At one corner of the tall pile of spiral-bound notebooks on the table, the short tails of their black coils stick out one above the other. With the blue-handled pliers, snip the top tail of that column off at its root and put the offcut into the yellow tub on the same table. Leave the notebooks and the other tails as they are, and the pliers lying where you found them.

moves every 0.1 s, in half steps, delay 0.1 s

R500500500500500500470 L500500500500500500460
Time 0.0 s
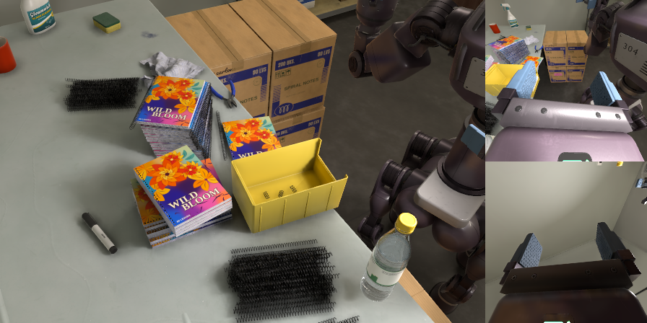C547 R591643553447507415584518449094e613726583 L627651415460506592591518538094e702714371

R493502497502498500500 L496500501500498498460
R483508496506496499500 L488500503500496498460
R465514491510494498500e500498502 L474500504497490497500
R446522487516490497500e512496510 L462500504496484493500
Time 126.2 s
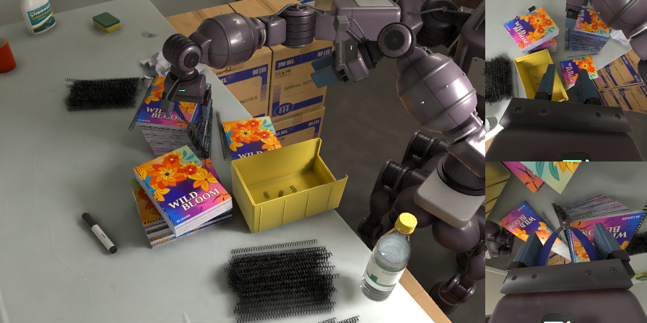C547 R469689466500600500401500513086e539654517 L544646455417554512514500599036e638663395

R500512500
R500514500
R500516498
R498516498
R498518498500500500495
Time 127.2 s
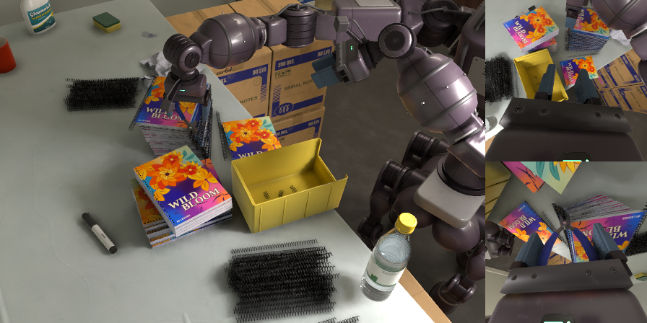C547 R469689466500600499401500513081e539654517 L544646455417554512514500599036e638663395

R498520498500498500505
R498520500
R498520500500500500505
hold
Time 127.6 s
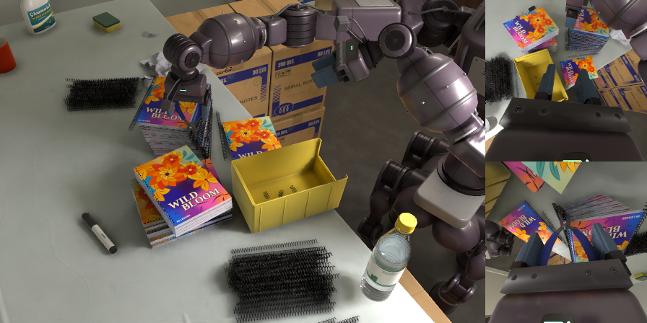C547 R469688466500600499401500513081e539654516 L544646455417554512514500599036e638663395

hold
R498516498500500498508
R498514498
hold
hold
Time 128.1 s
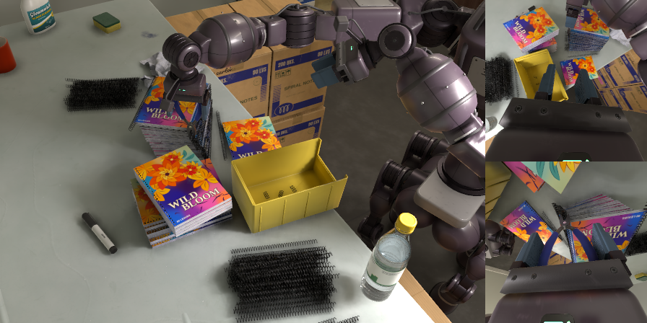C547 R469688466500600499401501513081e539654516 L544646455417554512514500599036e637663395

R498514500500500500508
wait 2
R500504498
R500494498
R499488496
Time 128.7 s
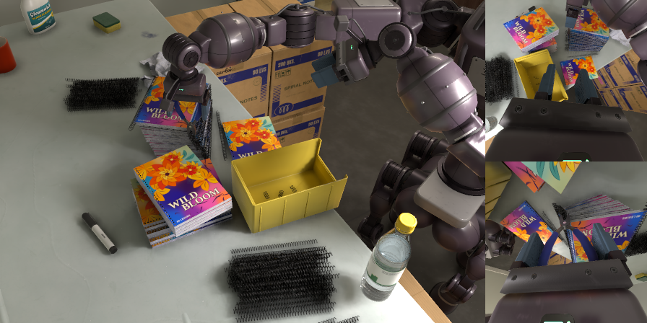C547 R469688466501600499401501513081e539654516 L544646455417554512514500599036e637663395

R500486498
R500488498500500502508
hold
hold
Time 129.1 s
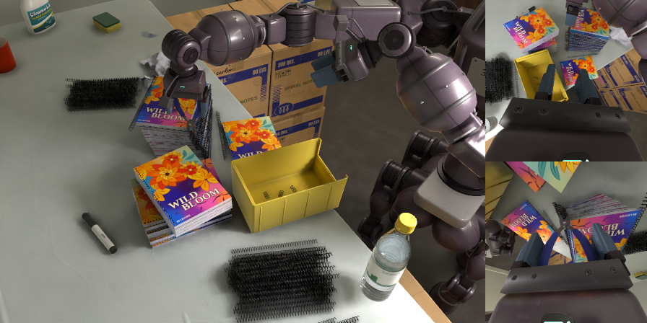C547 R469685465500600500401500513079e539652516 L544646455417554512514500599036e637663395

hold
hold
R500502500500498498508
hold
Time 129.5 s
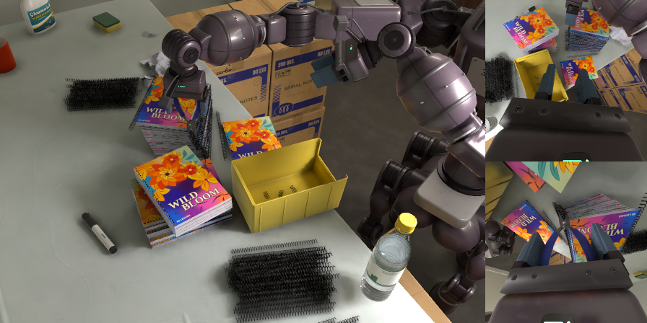C547 R469685465500600500401500513076e539652516 L544646455417554512514500599036e637663395

R500502500500500500508
hold
R500502500500500500508
R500504500500500500510
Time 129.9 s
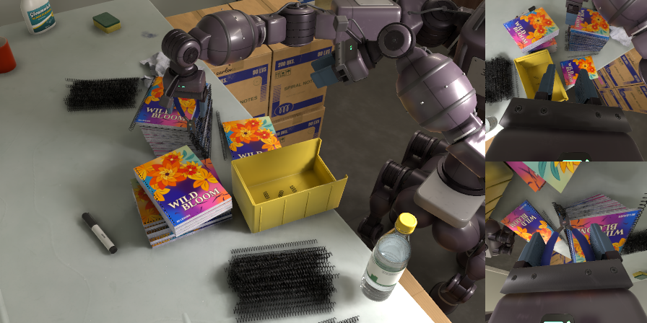C547 R469685465500600500401500513075e539652516 L544646455417554512514500599036e637663395

hold
R500506502
hold
R500504502
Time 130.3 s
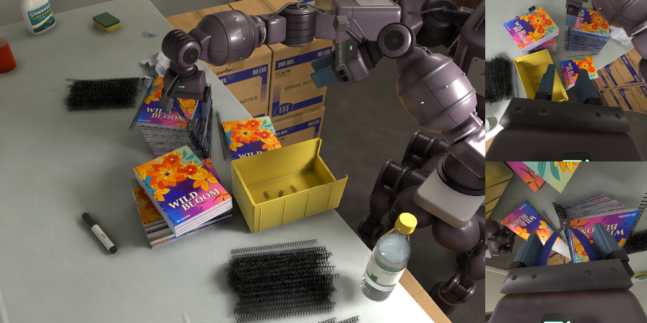C547 R469686465500600500401500513085e539652516 L544646455417554512514500599036e638663395

hold
R500502502
R501502504
R501504506
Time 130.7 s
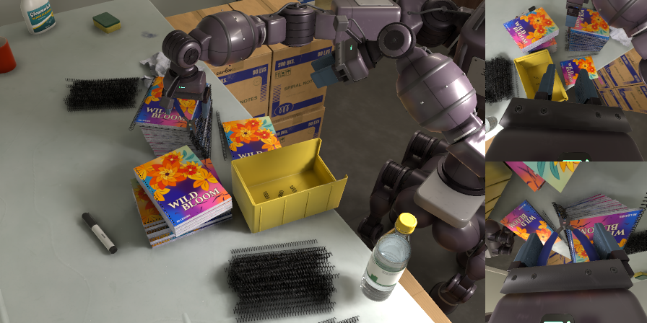C547 R469686466500600499401500513085e539653517 L544646455417554512514500599036e638663395

R502506508
R501508504
R500510502
R500510500
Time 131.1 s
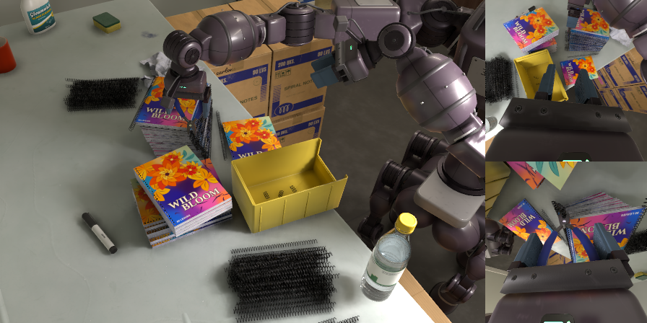C547 R469687467500600499401500513085e539653518 L544646455417554512514500599036e638663395

R500510500
R500508500500500500497
R500508500500500500509
hold
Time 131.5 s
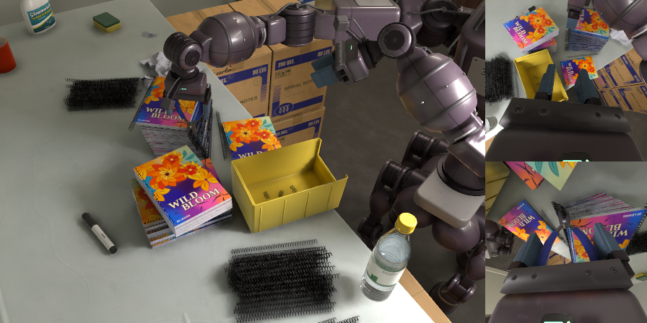C547 R469688467500600499401500513085e539654518 L544646455417554512514500599036e638663395

hold
hold
hold
hold
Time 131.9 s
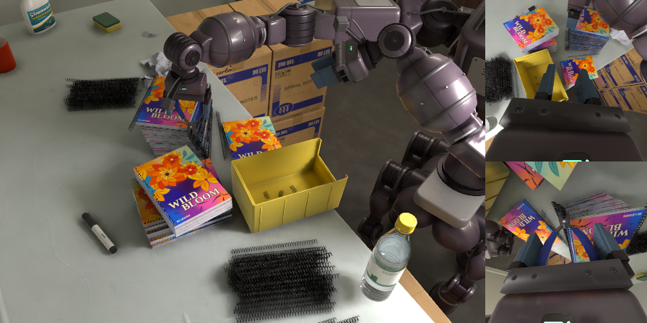C547 R469689467500600499401500513085e539654519 L544646455417554512514500599036e638663395

hold
R498500500
R498492500502500500495
R500488500
R502484500
R500488502
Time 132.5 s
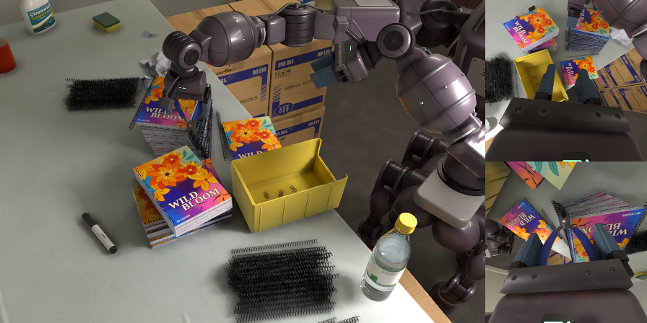C547 R469687467500600500401500513084e538653518 L544646455417555512514500599036e637663395

R500494502
R500502502
R501502504
hold
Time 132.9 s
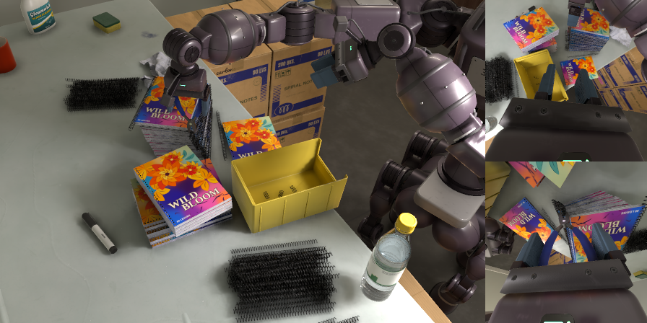C547 R469686467500600500401500513080e539653518 L544646455417555512514500599036e638663395

hold
hold
hold
hold
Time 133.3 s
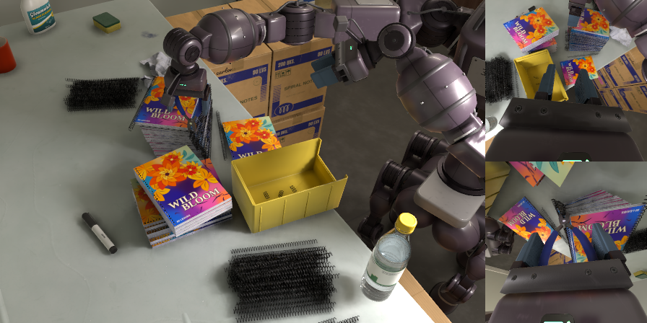C547 R469686468500600500401500513080e538653519 L544646455417554512514500599036e638663395

hold
R500498500
R500498500
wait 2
R500500498500500500504
R500502498
R500504498
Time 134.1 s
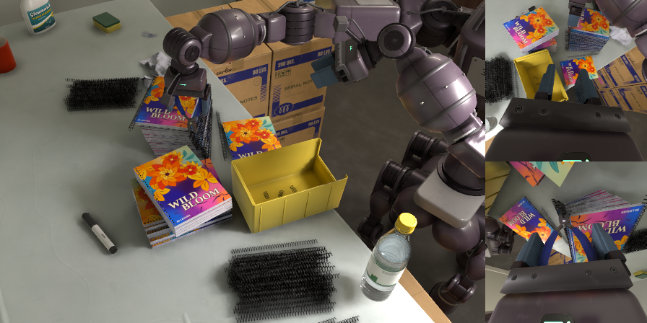C547 R469686468500600500401500513080e539653519 L544646455417554512514500599036e638663395

R500506500
R500506500
R500508500
R500510498
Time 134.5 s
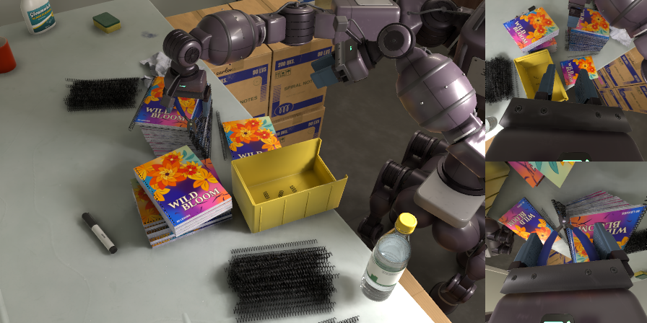C547 R469687468500600500401500513084e539653519 L544646455417555512514500599036e638663395

R500510500
R500506500
hold
hold
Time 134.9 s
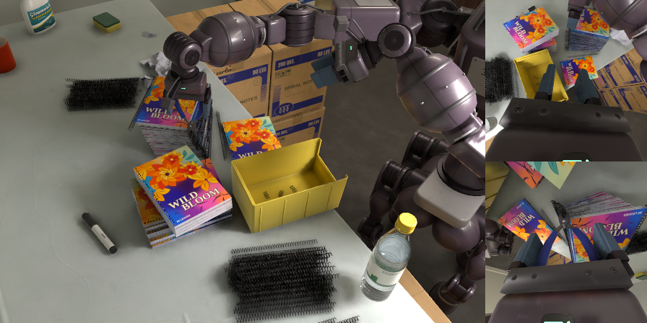C547 R469688467500600500401500513085e539654519 L544646455417554512514500599036e638663395

R500506500500500500497
R500510500
hold
hold
R498508500500500500497
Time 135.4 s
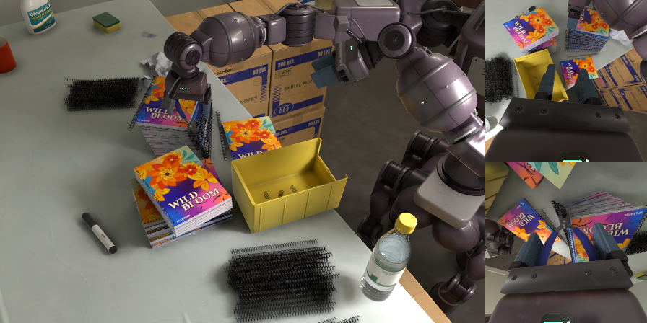C547 R469688467500600500401500513083e539654519 L544646455417554512514500599036e638663395

hold
R498510500500500500497
hold
R498510500500500500497
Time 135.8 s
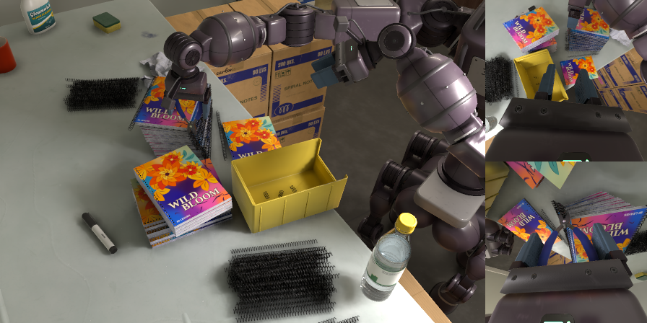C547 R469688468500600500401500513081e539654519 L544646455417554512514500599036e638663395

R498510498500500500497
R498510498500500500497
R500510498500500500497
R500510500500500500497
R498510500500500500497
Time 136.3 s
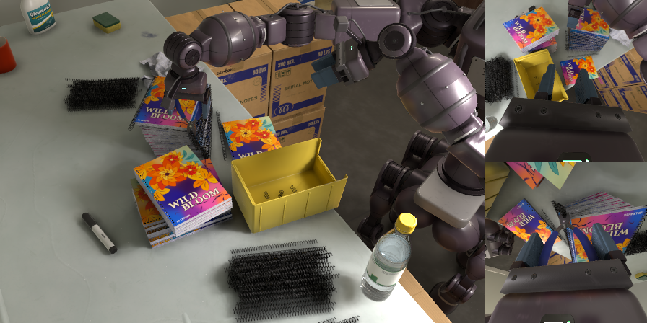C547 R469688467500600499401500513081e539654519 L544646455417554512514500599036e638663395

R498510500500500500497
R498512500500500500494
R498516500
R498520500
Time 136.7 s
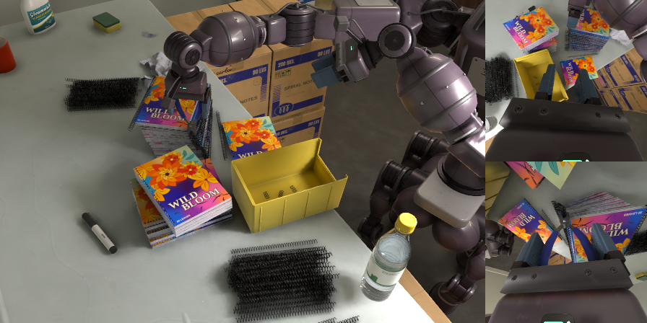C547 R469688467500600499401500513079e539654519 L544646455417554512514500599036e638663395

hold
R498520500502500500494
hold
hold
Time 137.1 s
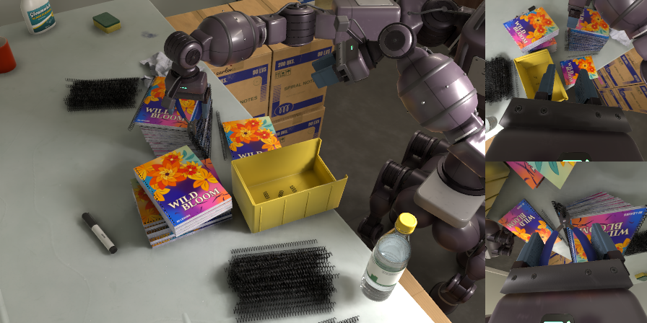C547 R469688467500600499401500513078e539654519 L544646455417554512514500599036e638663395

R498526498502500500490
R498530500
R498532500502500500490
R496530501502500500490
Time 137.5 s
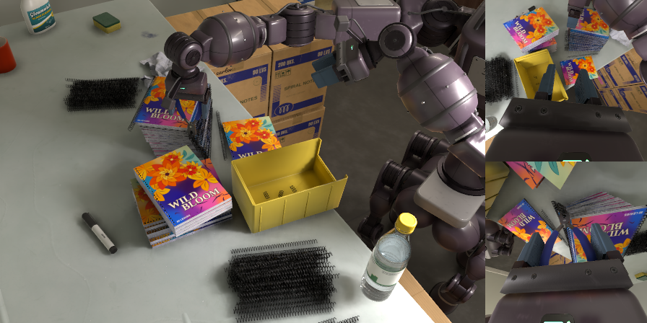C547 R470688468500600499401500513076e539654519 L544646455417554512514500599036e638663395

R496530499502500498490
hold
hold
hold
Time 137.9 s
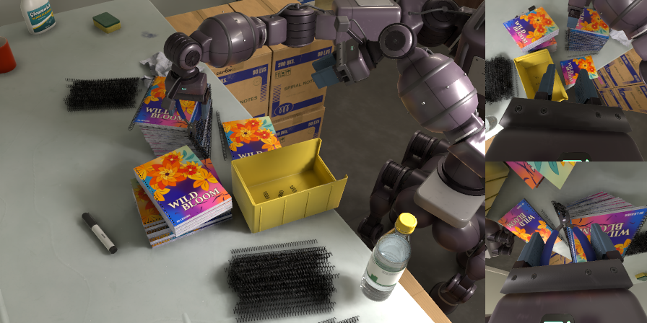C547 R469689467500600499401500513076e539654518 L544646455417554512514500599036e638663395

hold
hold
hold
hold
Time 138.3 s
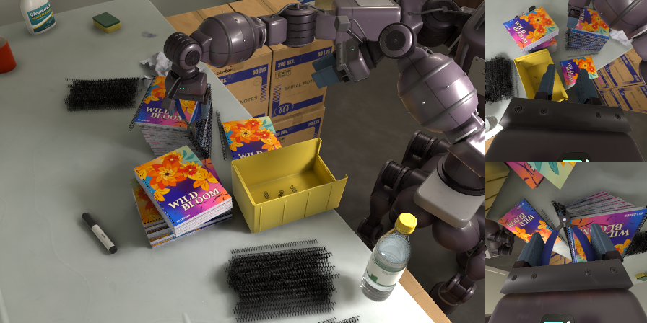C547 R469689467500600499401500513076e539654518 L544646455417554512514500599036e638663395

hold
R498524498500500500506
R498522498
R498522500
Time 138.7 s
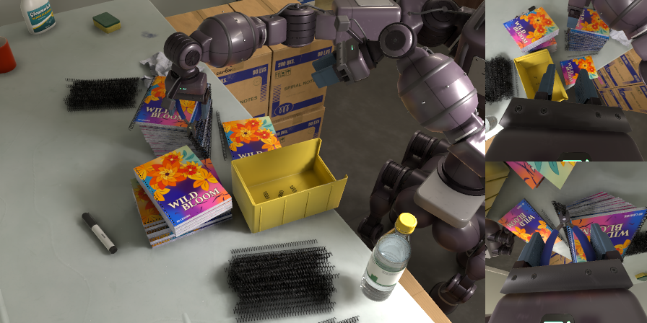C547 R470689467500600499401500513075e539654518 L544646455417554512514500599036e638663395

hold
R498522500502500500506
hold
R498524498
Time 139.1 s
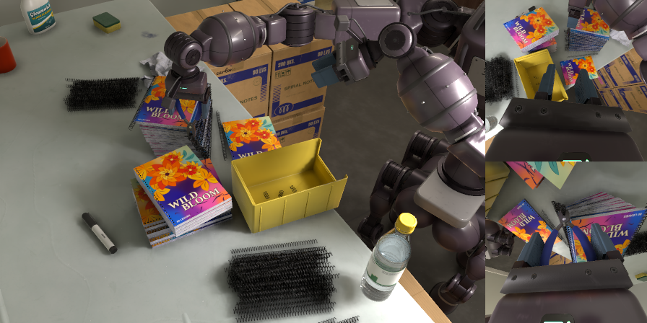C547 R469688468500600499401500513077e539654519 L544646455417554512514500599036e637663395

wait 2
R498518498502498500508
R500514498
R500514498502500498508
hold
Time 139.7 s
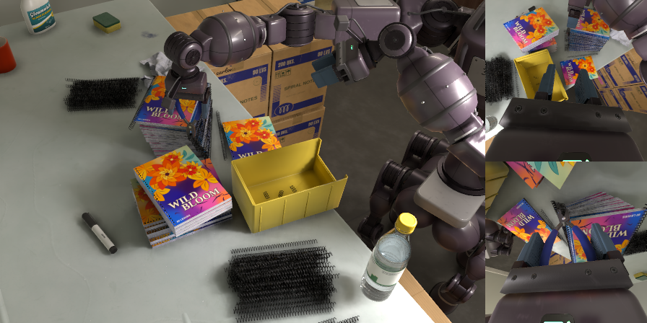C547 R469688467499600500401499513077e539654519 L544646455417554512514500599036e637663395

hold
R500514500500500500500
hold
hold
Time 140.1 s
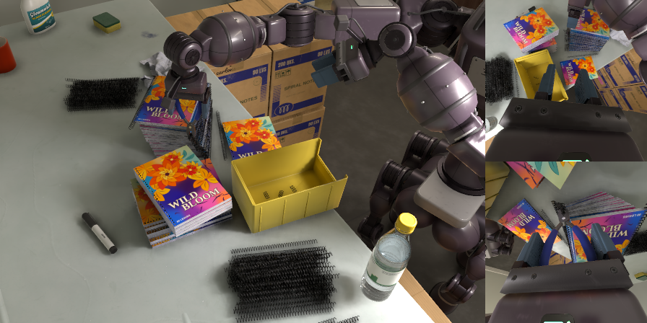C547 R469688467500600499401500513078e539654519 L544646455417554512514500599036e637663395

R498508500
R498500500
R500492498
R500486498
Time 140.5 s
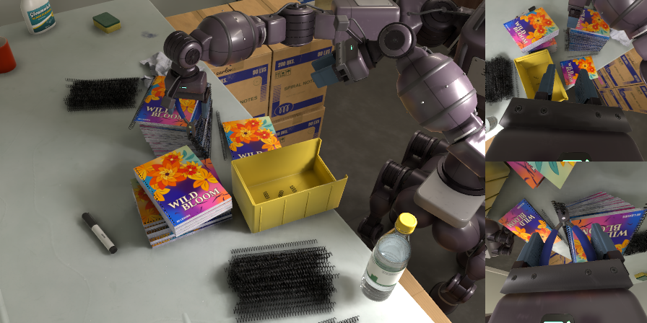C547 R469688467500600499401500513078e538654519 L544646455417554512514500599036e637663395

R500484498
R500486500
hold
hold
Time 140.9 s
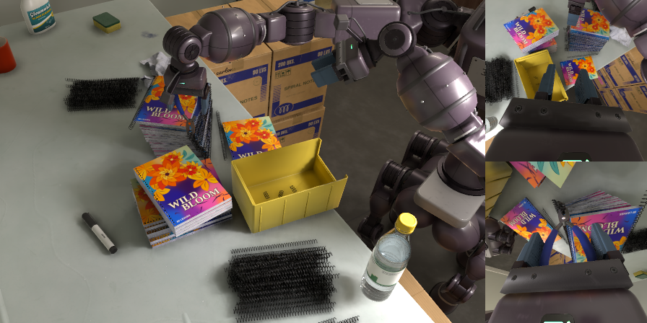C547 R469684467500600499401500513077e538652518 L544646455417554512514500599036e637662395

hold
R500502500
hold
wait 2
R500506498
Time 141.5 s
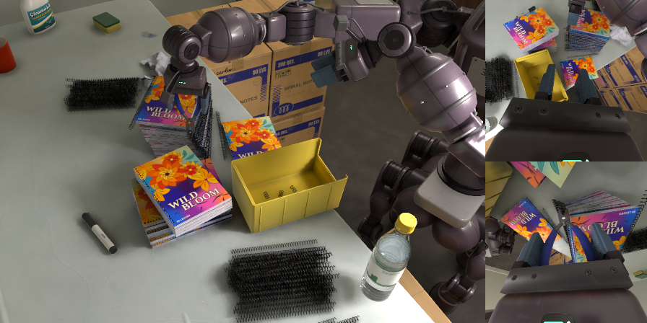C547 R469684467500600499401500513077e538652518 L544646455417554512514500599036e637663395

hold
hold
hold
hold
R504496499 L510502492500502500528
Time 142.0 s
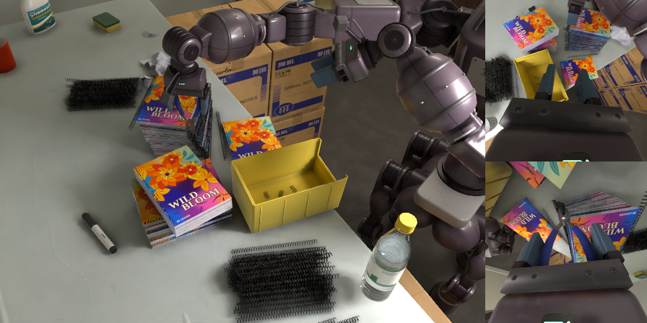C547 R469685467500600499401500513077e539652518 L544646455417554512514500599036e638663395

R509492494 L521502483500504502500
R522486487500498502500 L540502467501506504500
R534484480501494504500 L556502457501508506500
R550482475500488508500e501496541 L573502443499510506500
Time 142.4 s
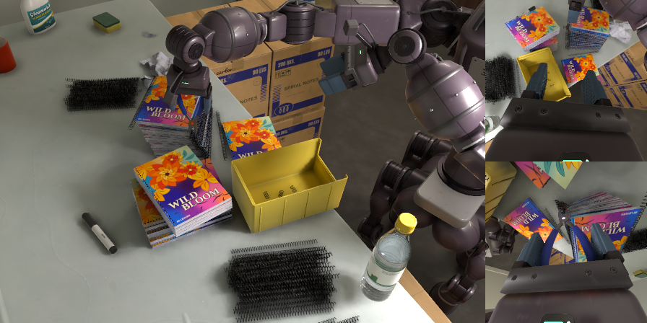C547 R472683465499600500401499512077e539652519 L550646450416553515517500598064e641665391

R564482467498482511500e503496549 L582500435500512508500
R578488464497478515500e504498554 L587500431502512508500
R587494460498474519500 L589502431502512508500
R591498457498474519500 L589502431500512508500
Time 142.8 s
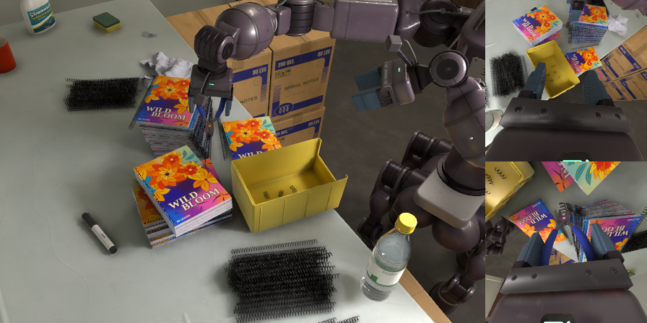C547 R486680459489599498401489499077e539652529 L566646437415548522525501597064e654672376

R593498457498474517500 L587500431500512508500
R593498457497476515500 L579500439502512508500
R593502457499480515500 L566500448501510506500
R592504455499482513500 L547500461501508504500
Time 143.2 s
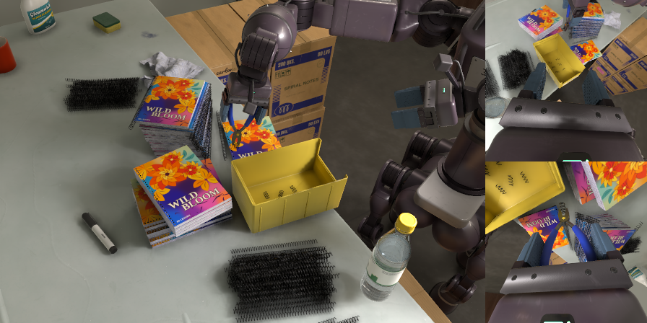C547 R505679451477597494404477482077e540652535 L584646424414542529533503594064e672679364

R590506455499482513500 L531500475
R582504461498484511500 L514502489500502502500
R571504468500488508500e498502480
R552504476499492506500
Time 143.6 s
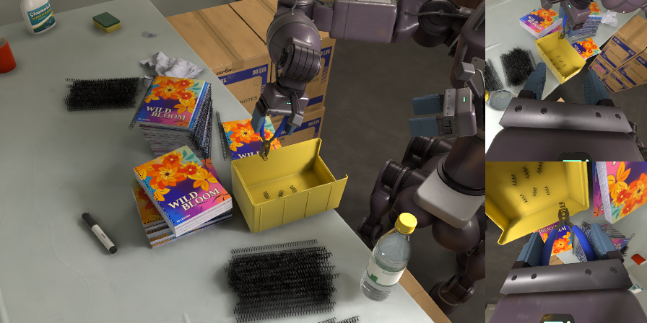C547 R523680442470595490410468472077e539654533 L589646419414540531535503594064e681681360

R531502485499494504500
R515502493 L500500500
R505500497
hold
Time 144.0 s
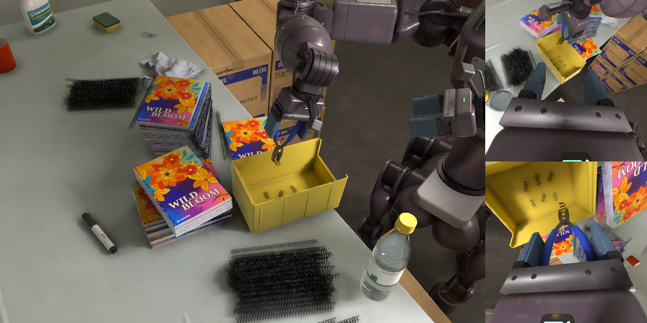C547 R529680440468594488411466469077e539654530 L589646419414540531535503594064e681682360

hold
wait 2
R500498500
hold
hold
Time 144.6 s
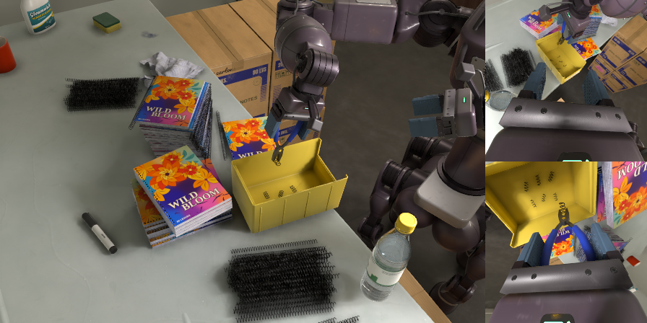C547 R529680440468594488411466469077e539654530 L589646419414540531535503594064e681682360

hold
R496508499
R491518498502500498500
R487534495503500495500
R482548492503500493500
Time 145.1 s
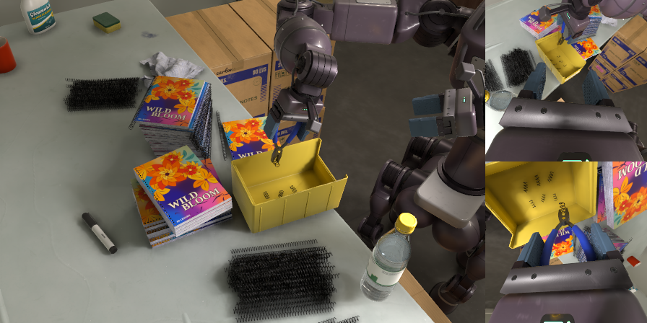C547 R529682439469594489411467469077e539655530 L589646419414540531535503594064e681682360

R477560491502500491500
R475568489504500489500
R475568489504500491500
R477564491503500493500
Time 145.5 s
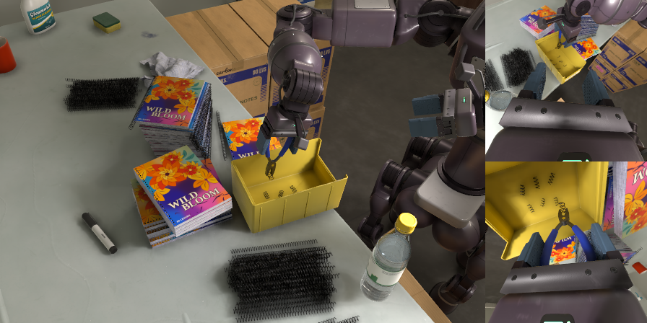C547 R524693437475596491409473468077e539660528 L589646419414540531535503594064e681682360

R484554493501500496500
R489546496
R493536497500500498500
R496530499
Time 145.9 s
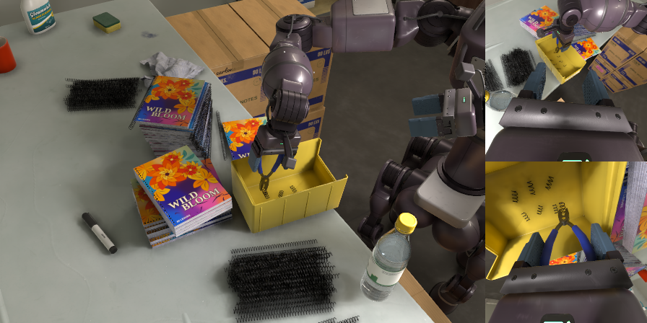C547 R521705436478597492408477467077e540666526 L589646419414540531535503594064e681681360

R496518499
R500512500
R500504500
hold
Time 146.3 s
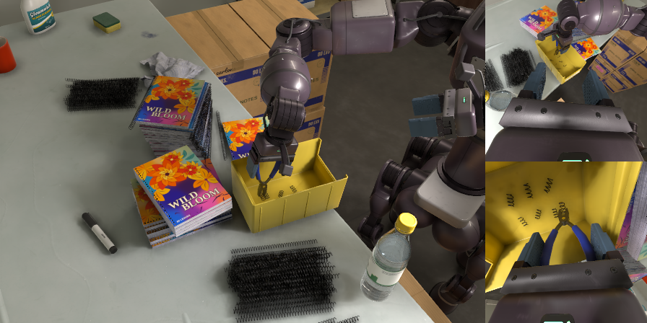C547 R520710436479597492408478468076e540668526 L589646419414540531535503594064e681681360

hold
hold
R500500500500500500510
R500500500500500500505
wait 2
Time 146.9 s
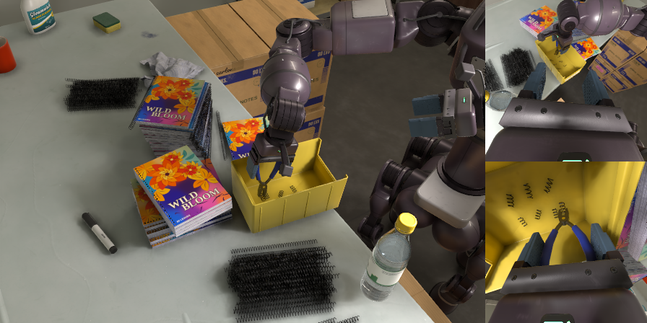C547 R520710436479597492408478468079e540668526 L589646419414540531535503594064e681682360

hold
hold
R500498500500500500460 L498500500498500500476
R500494500500500500490 L496500501498502502500
